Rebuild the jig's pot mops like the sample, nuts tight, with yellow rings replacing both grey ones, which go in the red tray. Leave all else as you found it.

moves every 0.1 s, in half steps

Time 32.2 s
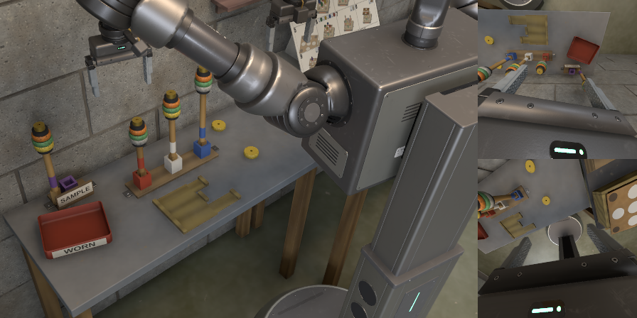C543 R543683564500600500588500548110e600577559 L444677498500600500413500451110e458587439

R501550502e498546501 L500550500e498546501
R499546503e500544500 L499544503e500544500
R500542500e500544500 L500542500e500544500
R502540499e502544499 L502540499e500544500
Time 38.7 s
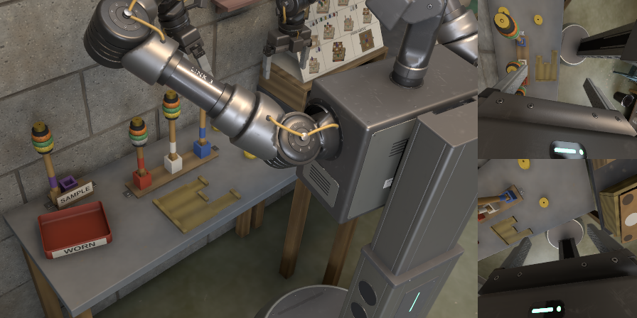C543 R543703565500600500588500548110e600599559 L484680525535594498550480416110e453619463

L452498506505514526500e534450503
L452496506504512524500e532454499
L453496503503510523500e530460500
L454494500503508521500e527464497
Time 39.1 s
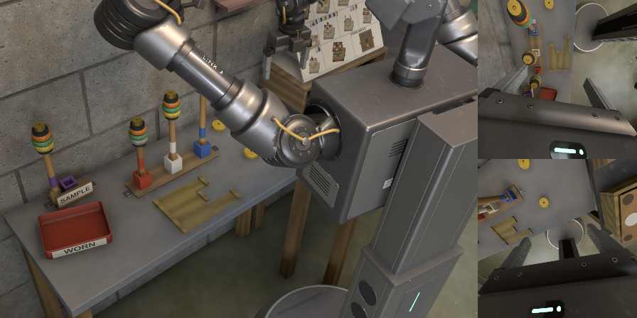C543 R543703565500600500588500548110e600599559 L475680526518598499545491411110e459609463

L455494498502508519500e524470496
L460492498502506519500e523472497
L465492496500506515500e520478496
L472490497501504513500e517480495
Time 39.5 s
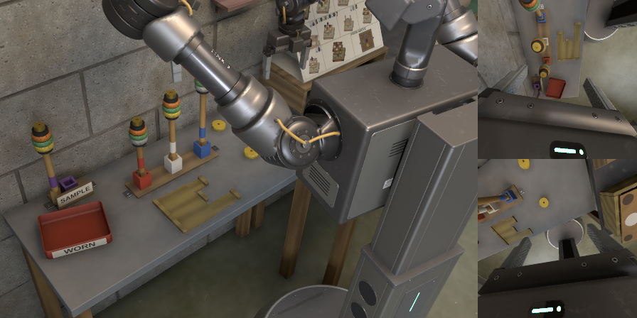C543 R543703565500600500588500548110e600599559 L466679525506600499542497409110e464604462

L477492497500504511500e514484496
L481494497501502508500e510488498
R500500500 L488496497e507492497
L493498499501500502500e504496498
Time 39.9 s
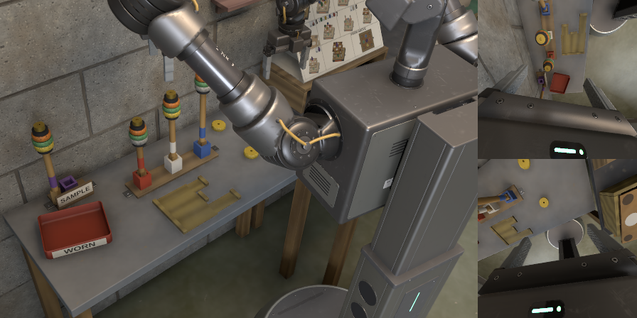C543 R543703565500600500588500548110e600599559 L462677525501600500540500408110e466601462

hold
hold
hold
hold
R511500500 L497508499500502500460
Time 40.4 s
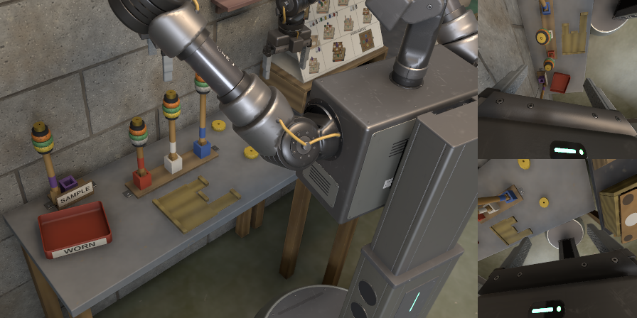C543 R543703565500600500588500548110e600599559 L462677525500600500540500408110e466601462

R524500500 L493518499500504500460
R547498503 L484538498500508500460
R570498504 L476554500500512500460
R594500505 L467574499500516500460
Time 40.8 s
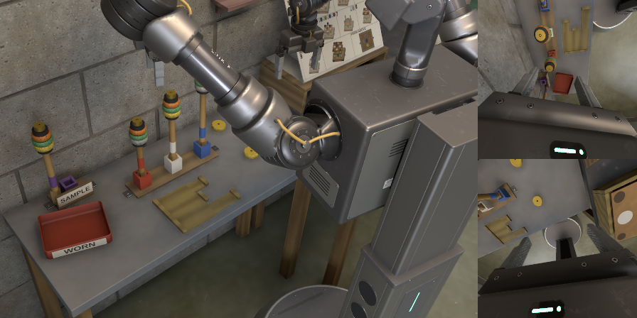C543 R553703565500600500588500548110e607597561 L458686525500600500534500406064e463605462

R607500505e585484535 L462588499501518502500e456560509
R616500506e598496549 L460596498501520502500e452566510
R614500506e602506553 L460592498500518500500e456568509
R616500506e609514555 L462582499500516500500e462564508
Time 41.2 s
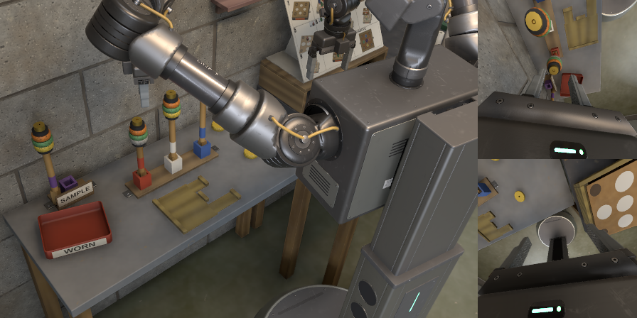C543 R576703566499600500588501548110e626595570 L450704524501600500521500402046e454617464

R614500506e610522552 L469568498500514500500
R603500505e599524542 L479544498501510502500
R587500503e585518524 L488528499501506502500
R562500501e559510509 L496512500
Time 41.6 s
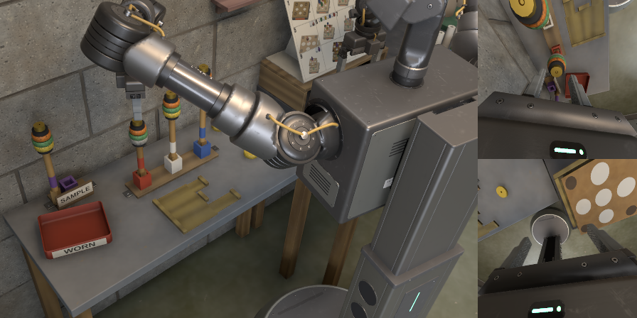C543 R595703567499600500588501548110e647599578 L446713524500600500515500401046e450624465

R538500501 L497504499
R517498499
R504500500
hold
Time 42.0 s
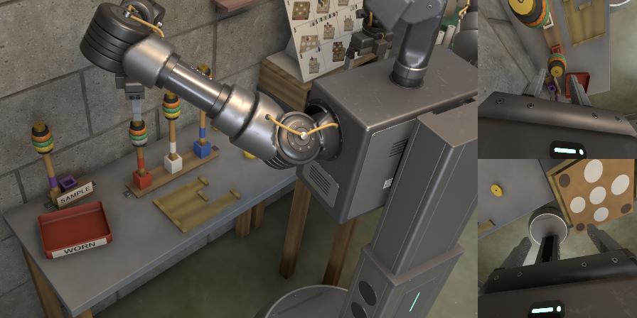C543 R599703567500600500588500548110e652599578 L446713524500600500515500401046e450625465

hold
hold
hold
R500498500 L500508500500510500500
L498516501500522500500e492518501
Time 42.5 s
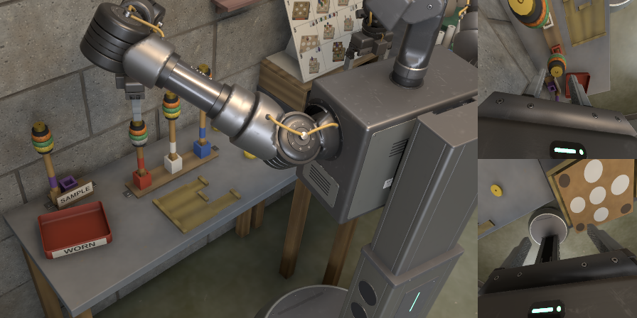C543 R599703567500600500588500548110e651599578 L446714524500600500513500401046e450625465

L498524501500530500500e487528501
L498526501500532500500e488526503
L500526500500530500500
L503520501500526500500
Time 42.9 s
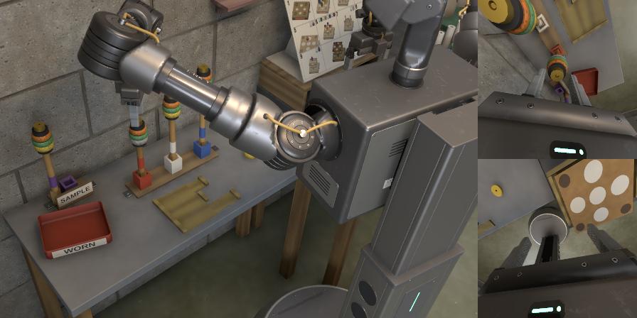C543 R598703567500600500588500548110e651599578 L446719524500600500492500400046e448629466

L502512499500516500500
hold
hold
L500500500500500500460
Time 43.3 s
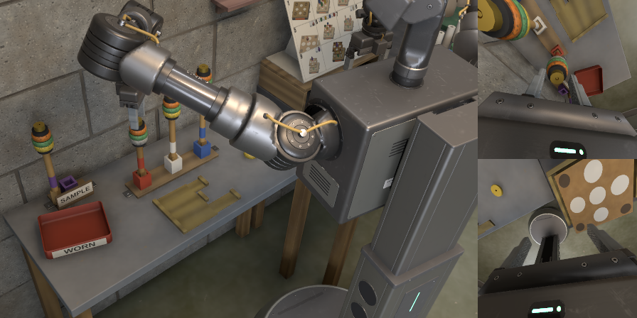C543 R599703567500600500588500548110e651599578 L446720524500600500485500401046e448630466

L500500500500500500460
L500500500500500500460
L500498500500500500463
hold
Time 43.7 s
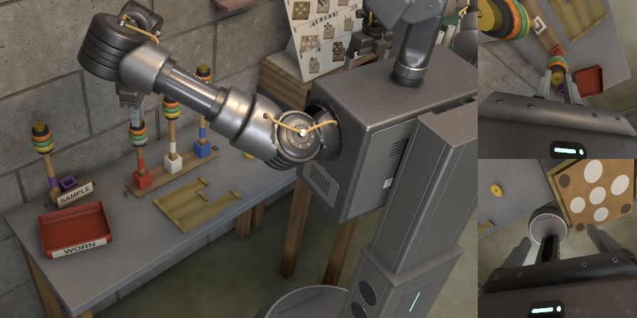C543 R599703567500600500588500548110e651599578 L446720524500600500485500401024e448630466

hold
L500500500500492500500
L500498500500454500500
L502498499500410500500
L500500500500384500500
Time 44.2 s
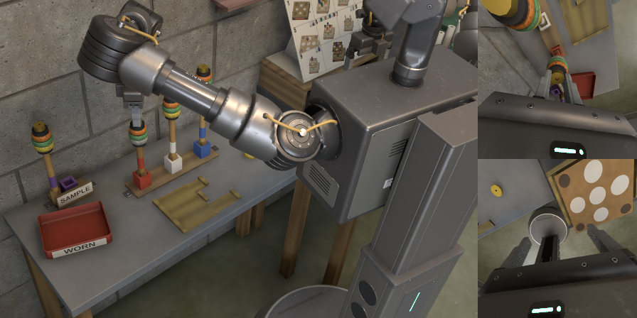C543 R599703567500600500588500548110e651599578 L446720524500600500514500401024e447631466

L500500500500378500500e497508497
L500500500500380500500
L502500499500378500500
R500500500 L500500500500378500500
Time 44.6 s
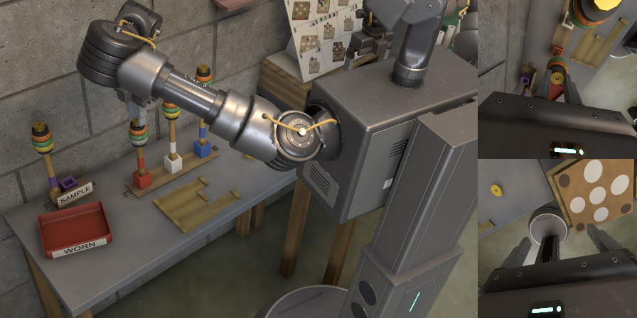C543 R599703567500600500588500548110e652599578 L446720524500600500583500444024e446634466

L500500500500378500500
L500500500500378500500e497508497
L502500499501380502500
L502500499501378502500e497506499
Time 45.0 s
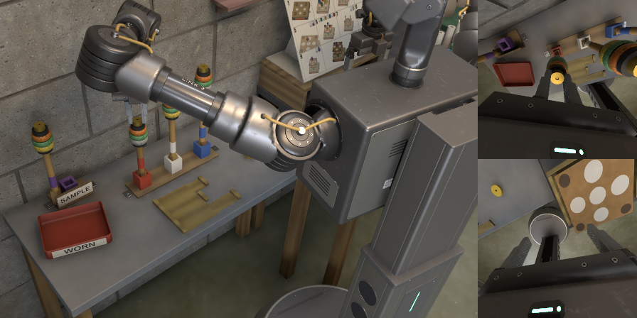C543 R599703567500600500588500548110e652599578 L446720524500600500597500525024e445636465

L502500499500380500500e502494499
L500500500500378500500
L500500500500378500500
L500500500500378500500e497508499
